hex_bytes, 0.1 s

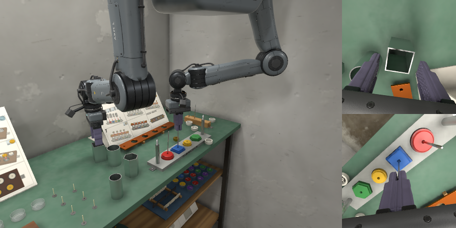R 30 394 886, 1 100 -2, -93 0 -36, 2. L -306 419 829, 0 100 0, -48 0 87, 62. Base. Camera 521, 0 35 94, 100 0 0

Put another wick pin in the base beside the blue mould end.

8008008008097FF802D36800800800800800800572800800800
